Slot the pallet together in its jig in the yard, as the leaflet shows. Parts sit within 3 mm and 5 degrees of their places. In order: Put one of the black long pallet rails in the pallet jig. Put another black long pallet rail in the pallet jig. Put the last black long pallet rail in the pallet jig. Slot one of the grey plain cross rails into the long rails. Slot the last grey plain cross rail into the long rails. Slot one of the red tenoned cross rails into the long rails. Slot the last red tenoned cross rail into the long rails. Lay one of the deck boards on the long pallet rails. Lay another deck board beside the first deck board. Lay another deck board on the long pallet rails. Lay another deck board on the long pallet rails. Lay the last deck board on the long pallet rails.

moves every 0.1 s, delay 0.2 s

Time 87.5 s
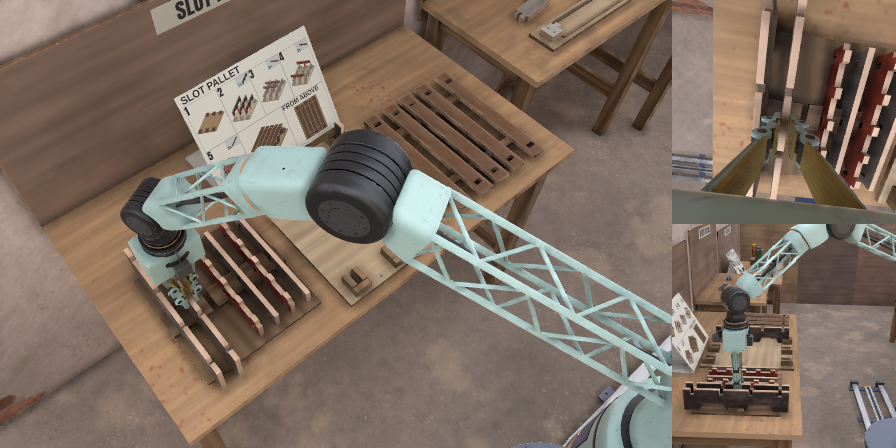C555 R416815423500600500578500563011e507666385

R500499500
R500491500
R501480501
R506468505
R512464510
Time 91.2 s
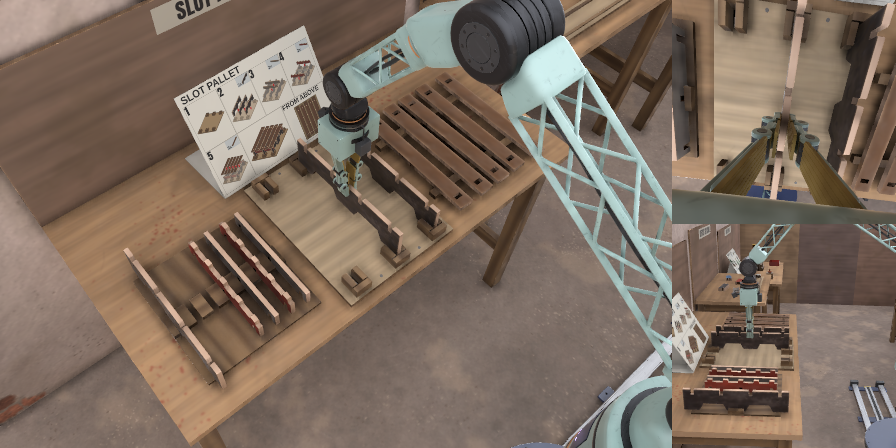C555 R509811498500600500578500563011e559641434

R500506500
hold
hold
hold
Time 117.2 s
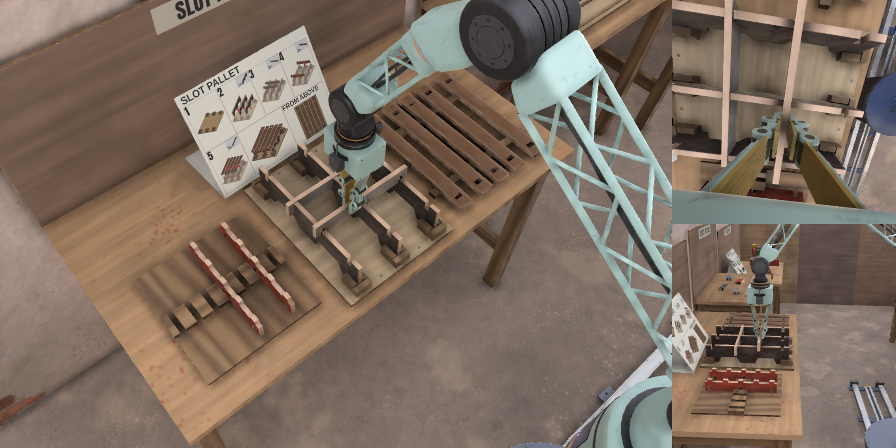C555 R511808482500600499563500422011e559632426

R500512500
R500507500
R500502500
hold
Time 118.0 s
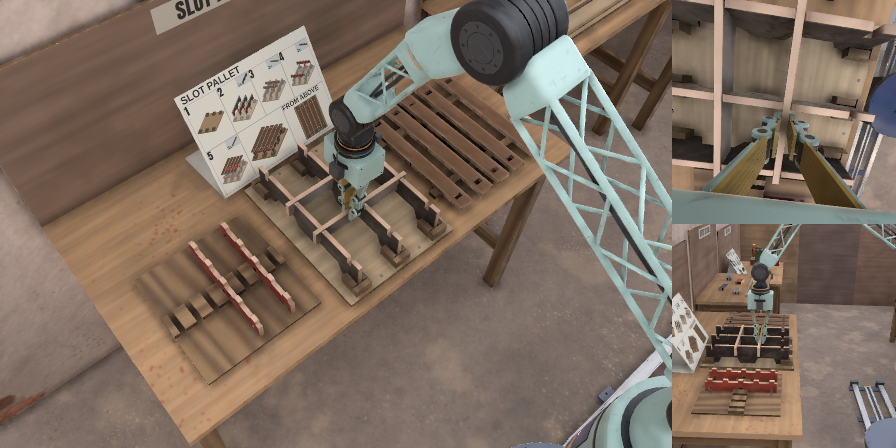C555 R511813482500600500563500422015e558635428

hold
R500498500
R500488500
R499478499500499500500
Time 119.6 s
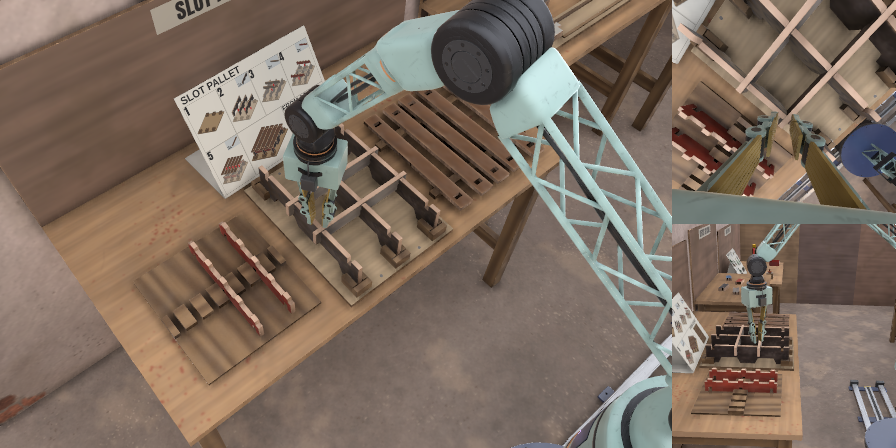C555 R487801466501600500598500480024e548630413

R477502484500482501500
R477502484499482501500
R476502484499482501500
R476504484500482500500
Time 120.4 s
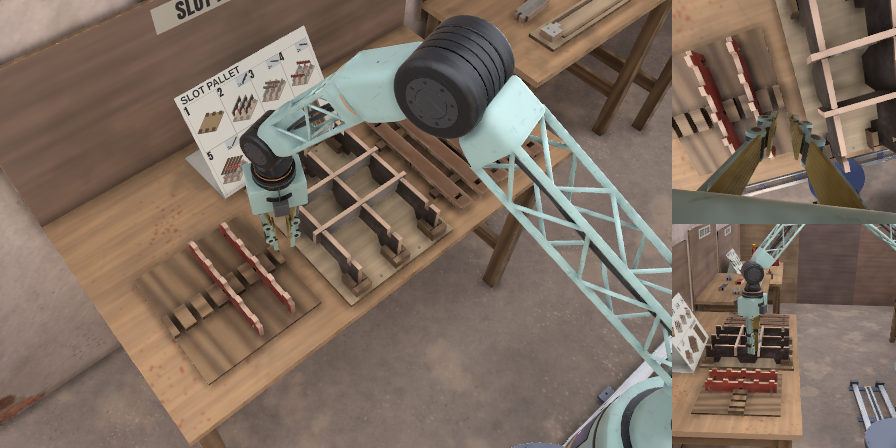C555 R467804453501600500595499531024e535637404

R479513486500482501500
R482516487499483501500
R488518491499486501500
R495518496500491501500
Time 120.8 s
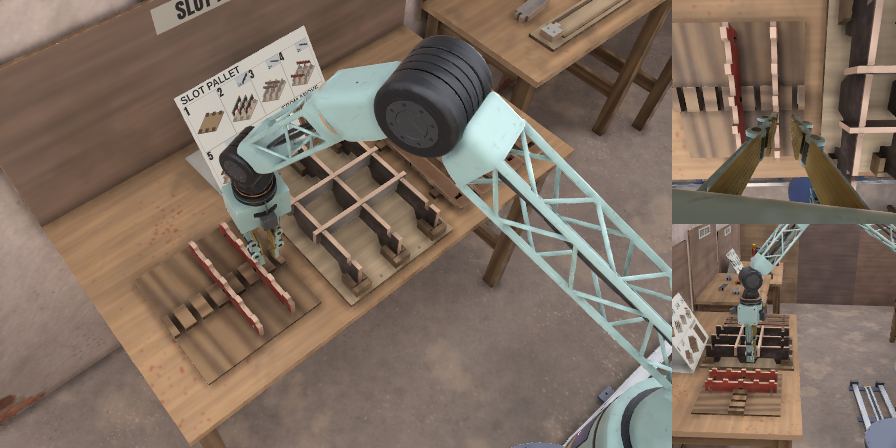C555 R457810447501600500582499557024e529642401

R498512499500496501500
hold
R500499500500500501500
hold
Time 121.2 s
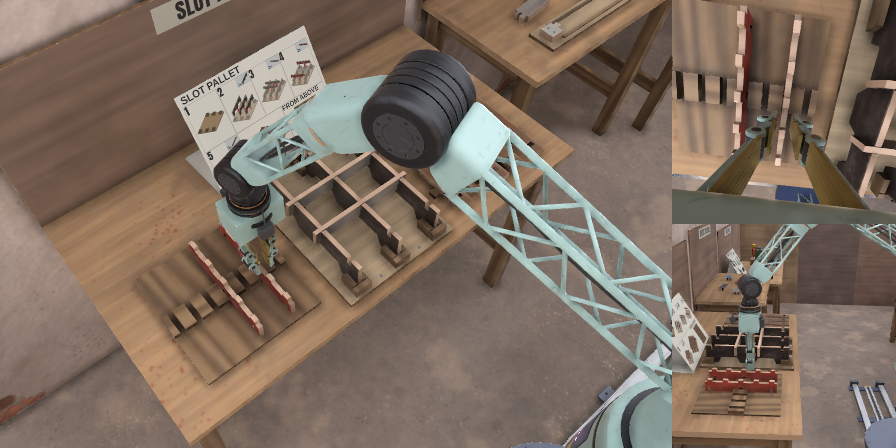C555 R456814446500600500578500562024e526646402

R501501500
R501508500
R500515500
R499520500
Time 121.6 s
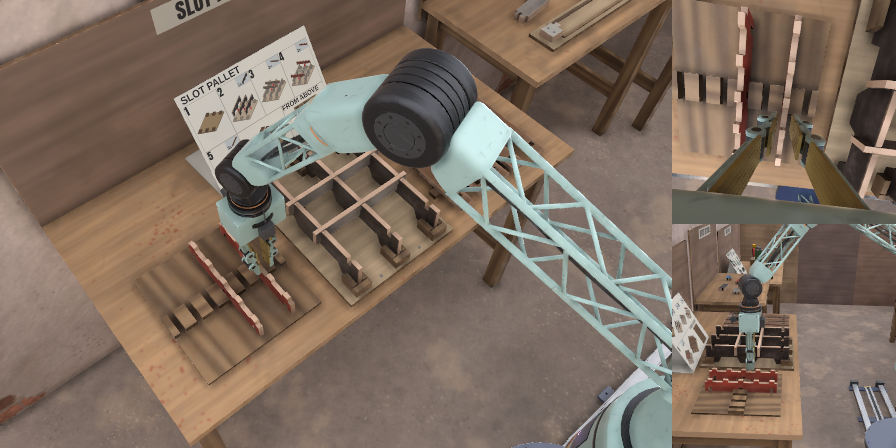C555 R457815446500600500578500562024e526646402

R500520500
R500518500
R500514500
R500508500
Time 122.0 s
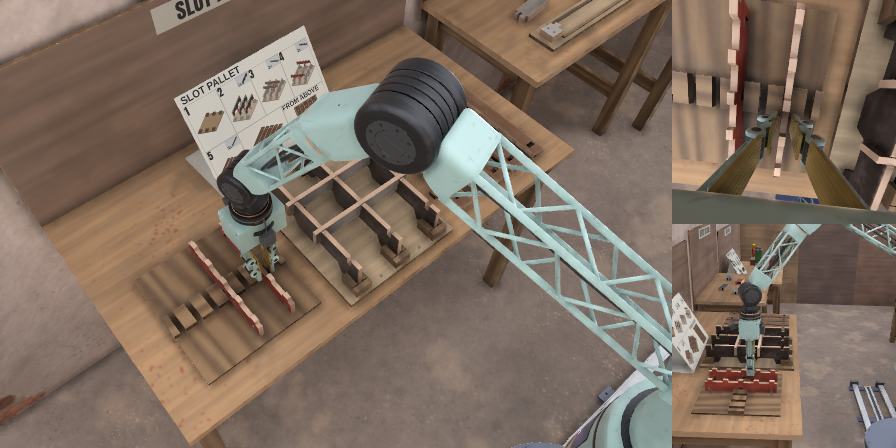C555 R456823446500600500578500562024e524652403

hold
hold
R500500500500500500476
hold
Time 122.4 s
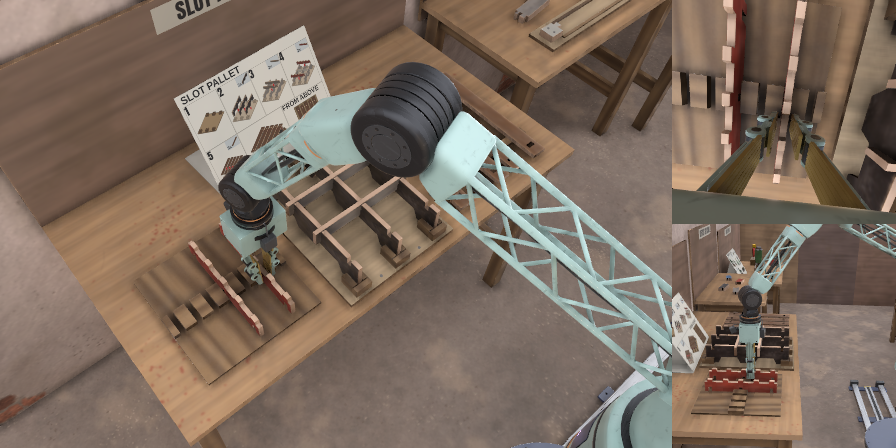C555 R456825446500600500578500562024e523653404

hold
hold
hold
hold
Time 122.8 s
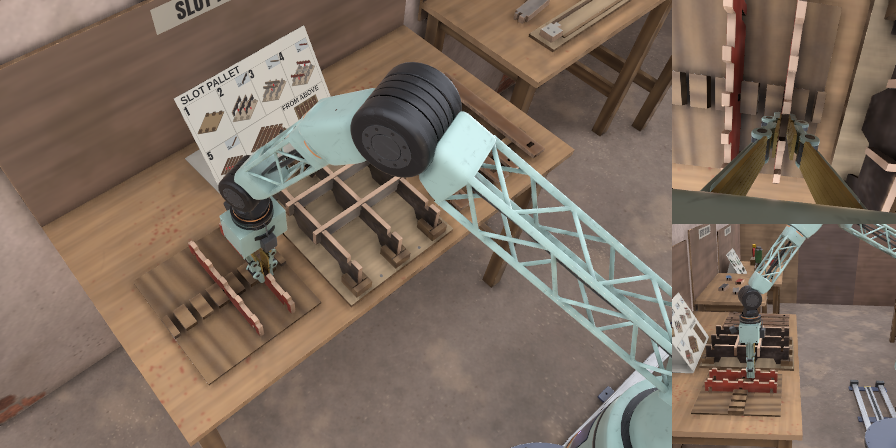C555 R456826446500600500578500562011e523653404

R500498500
R500490500
R500479501
R500468502500505500500
R501463503500510500500
R502460506500514500500
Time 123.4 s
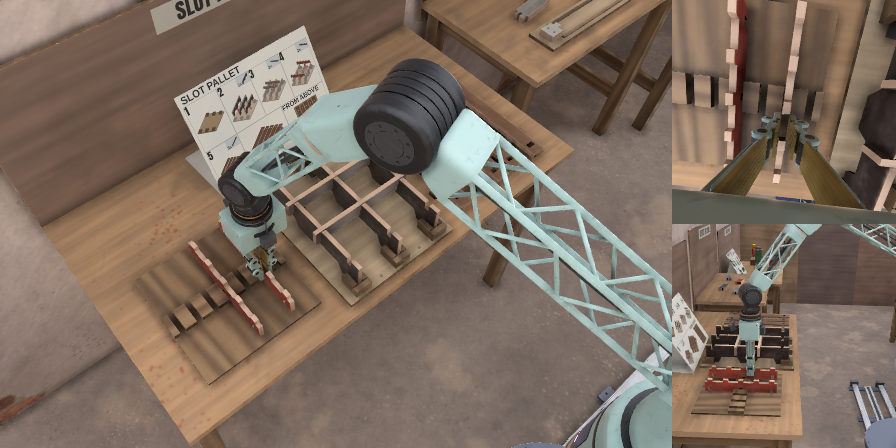C555 R456820446500600500579500562011e526648402

R503461510500517499500
R504464517499518499500
R505469523499519500500
R507478531499519500500
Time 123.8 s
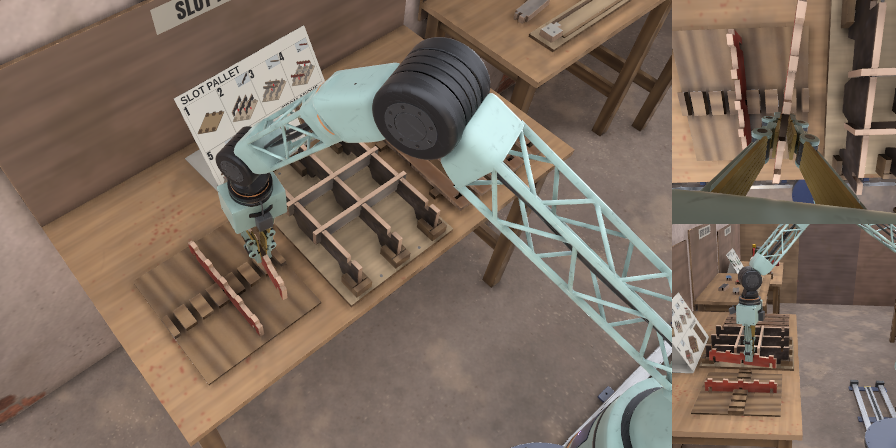C555 R458801451500600500592500539011e532638402

R508488536500518500500
R508495540500518500500
R510498540501519500500
R510500540501518500500
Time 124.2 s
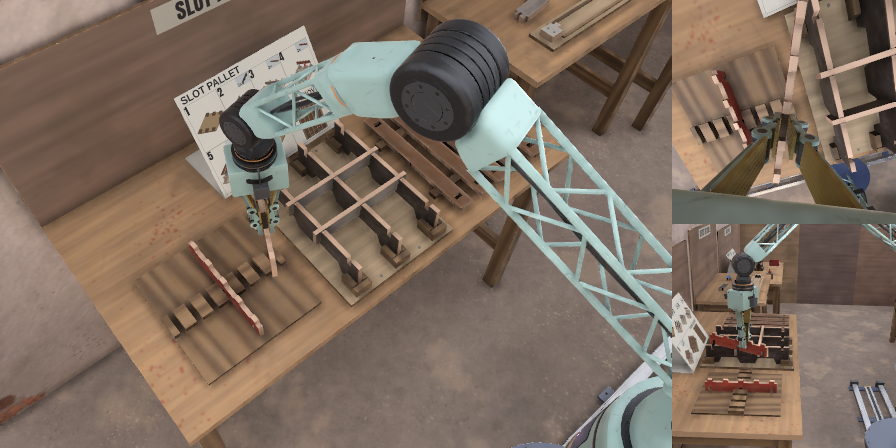C555 R461794466500600499599500511011e537639409

R509500540502518500500
R509500540502518500500
R509501540501518500500
R509500541501519500500
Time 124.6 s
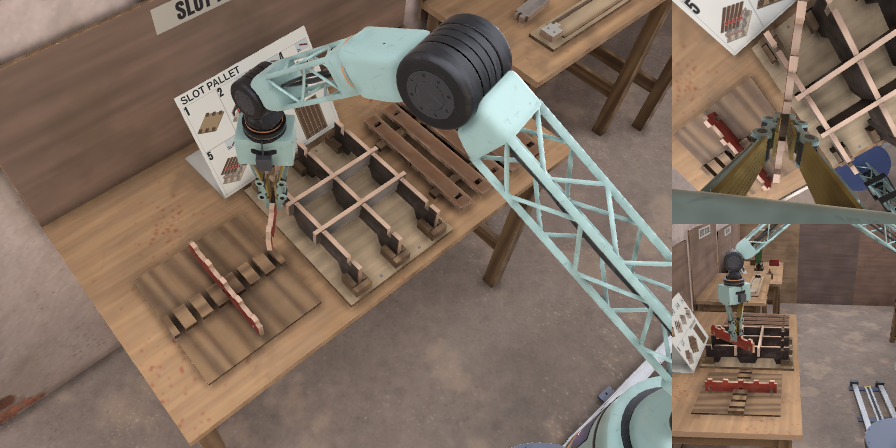C555 R465794481500600499599500486011e540645419

R509500541501519501500
R509500540502518501500
R509500539502518500500
R509501540502519500500
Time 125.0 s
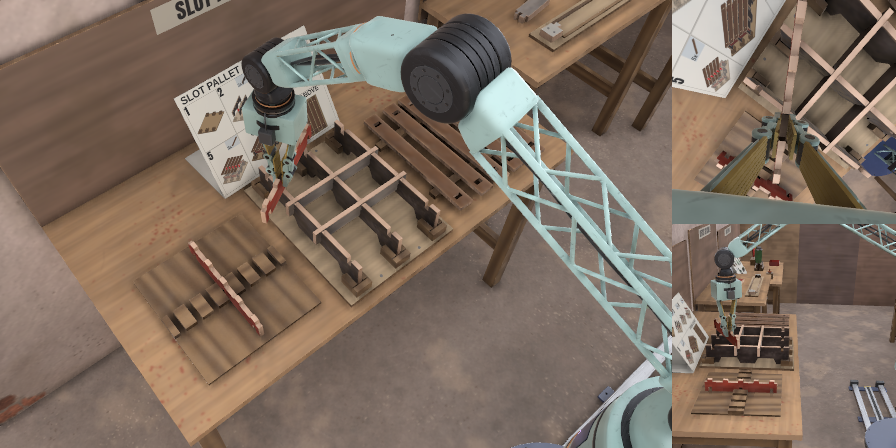C555 R470794500500600498590499456011e543652429

R509502540501518500500
R510504539501518500500
R508509537501518501500
R506514526502514501500
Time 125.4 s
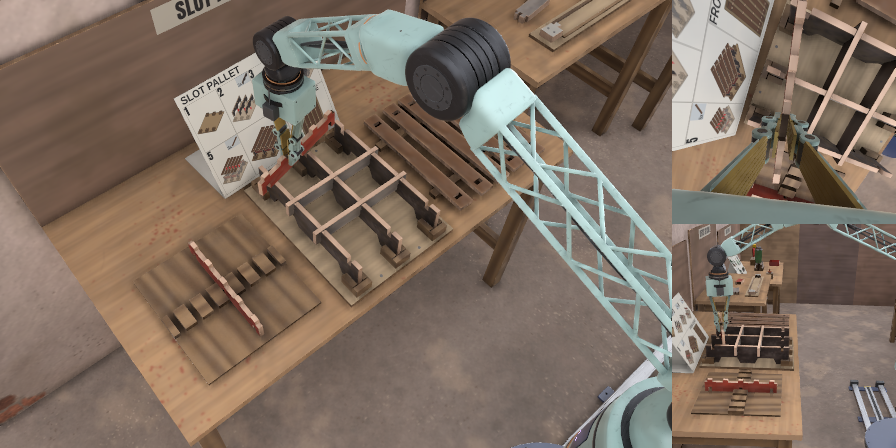C555 R474794516500600499576499435011e546663438

R503516514502509500500
R501510505
R500504501
hold
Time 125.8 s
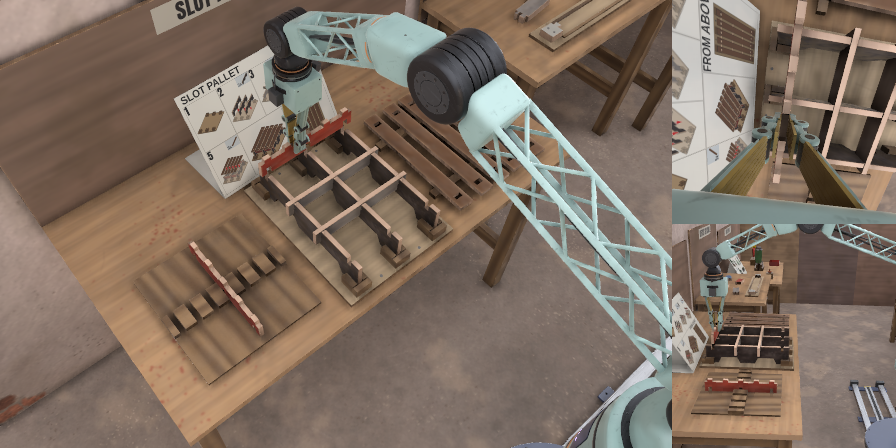C555 R477800525500600499562499422011e547670443

hold
hold
hold
R500506500
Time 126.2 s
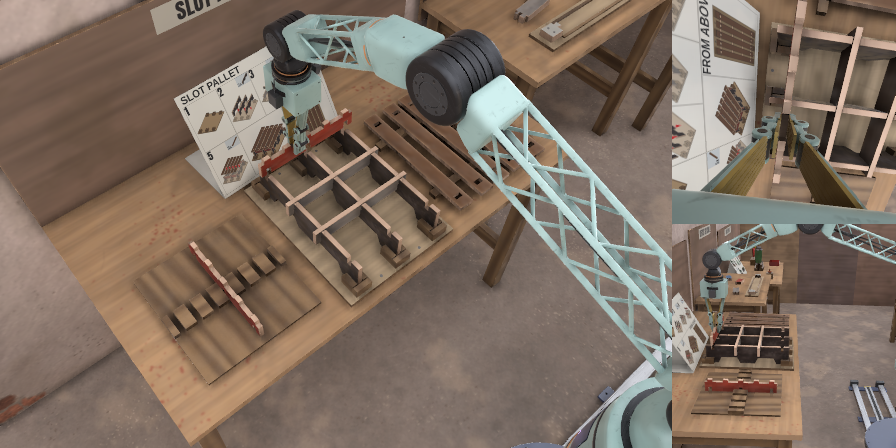C555 R477800525500600500563500422011e547670442

R500513500
R500517500
R500515499
R500514500
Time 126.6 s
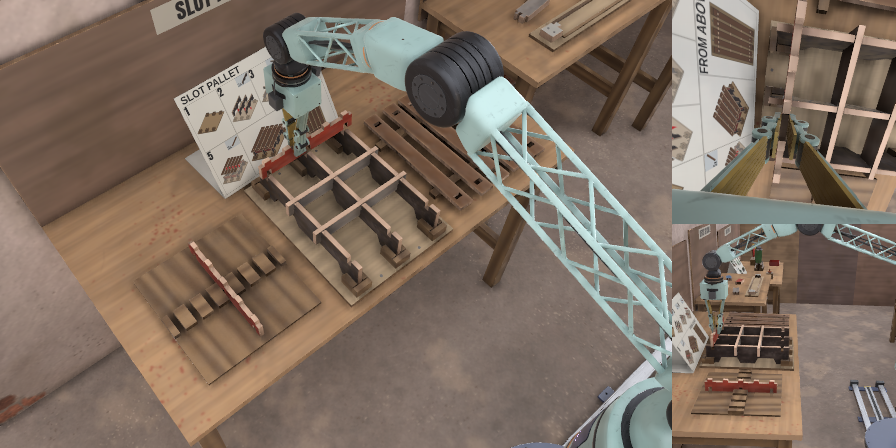C555 R477805525500600499563499422011e546673443

R500515500
R500515500
R500512500
R500507500
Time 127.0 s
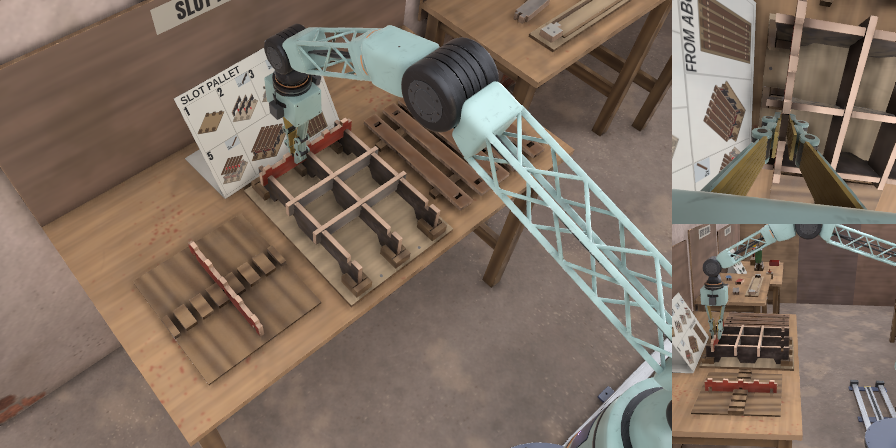C555 R477812525500600500563500422011e546677444

hold
hold
R500501500500500500513
hold
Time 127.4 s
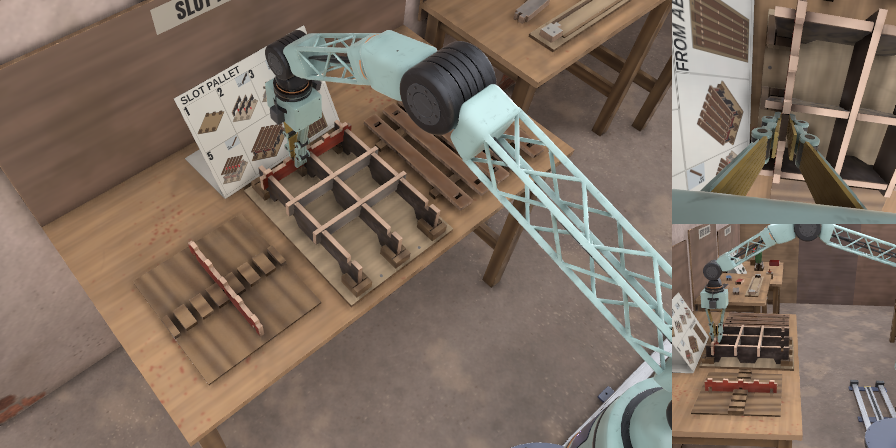C555 R477813525500600500563500422011e545677444

hold
hold
R500492500
R500481500
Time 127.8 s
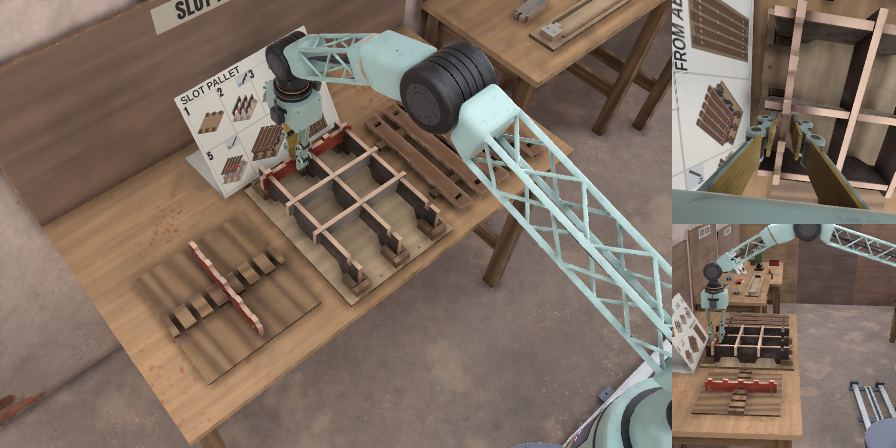C555 R477814525500600500563500422024e545677444

R499468498500496500500
R498459496499489500500
R495460487499484500500
R490467473500482500500
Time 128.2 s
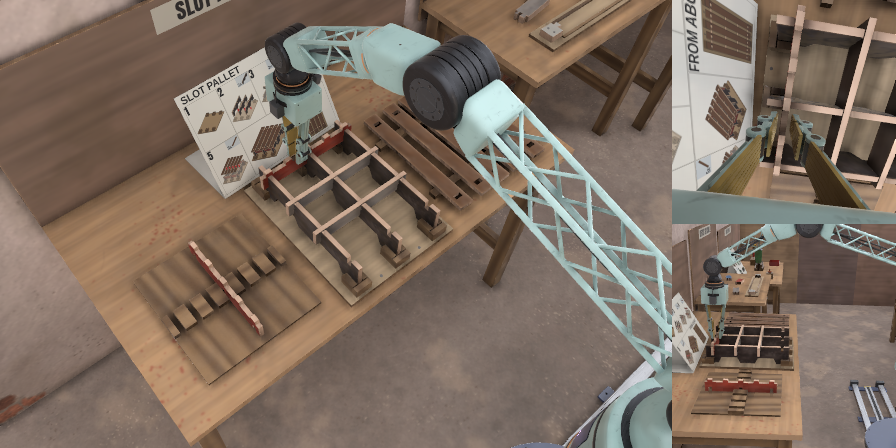C555 R476804525499600500566501425024e547669442

R485480461500481499500
R483490456500481499500
R483497454499482499500
R482499453499482499500
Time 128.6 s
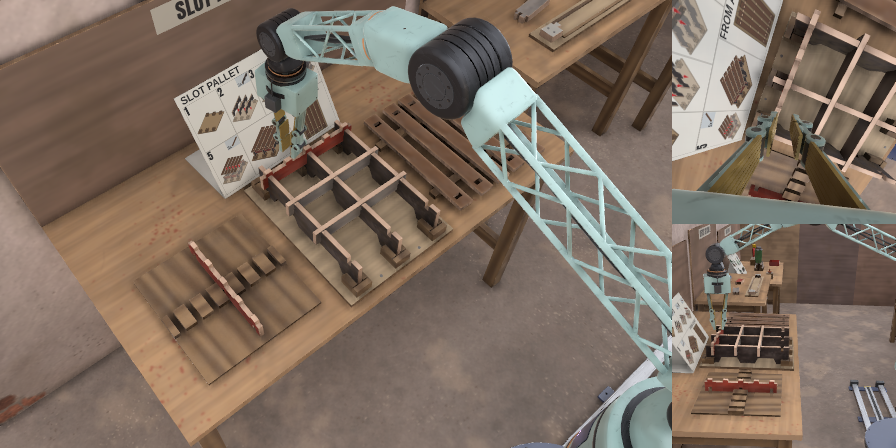C555 R470791510499600501586501449024e545656432

R481500453499482499500
R482500454499482499500
R483499454499482500500
R482499454499482500500
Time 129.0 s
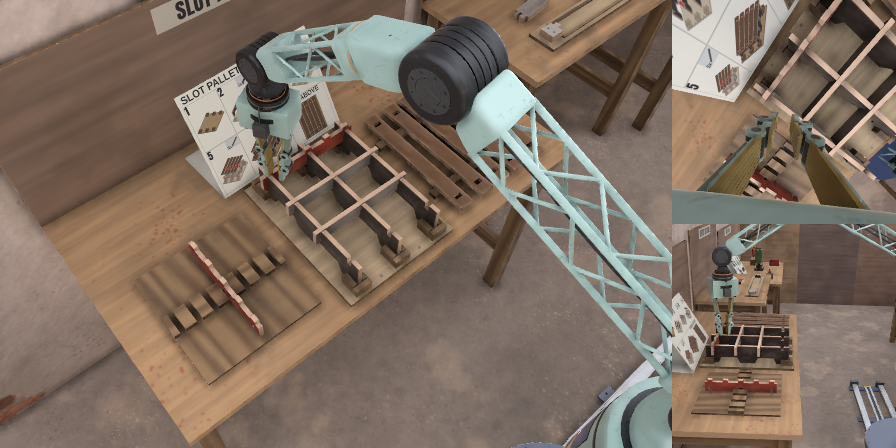C555 R463791492500600501596500471024e539648421

R482501453499482500500
R482502454499482500500
R483502454499482500500
R482504455499482500500
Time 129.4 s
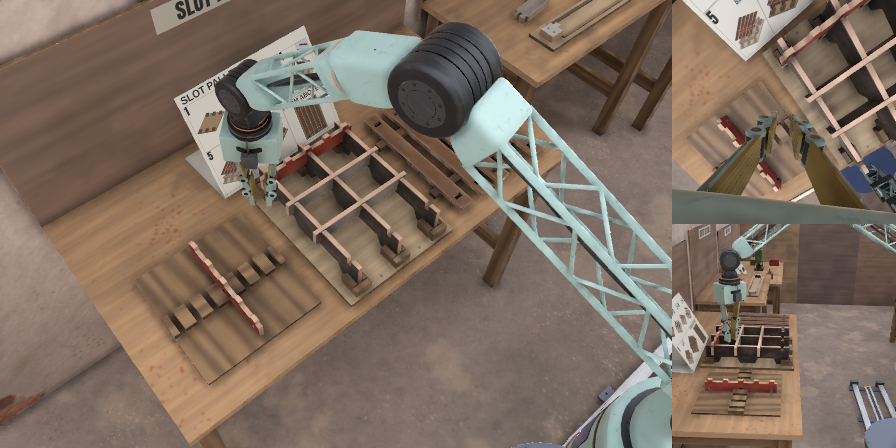C555 R455792472499600501600501498024e534643409

R483508454498482499500
R483509454499481499500
R483513456499481500500
R483519458499482500500
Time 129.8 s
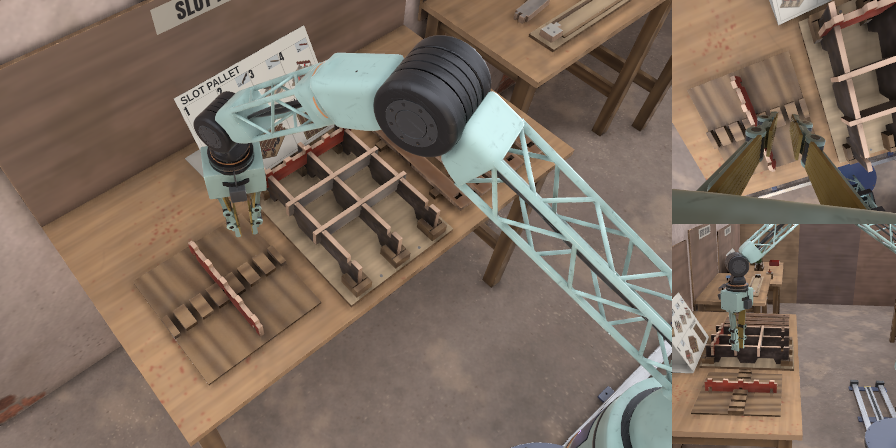C555 R446794450500600501595499530024e528641399

R486527464499483500500
R489534471499483501500
R493534481499485501500
R497529491499490501500
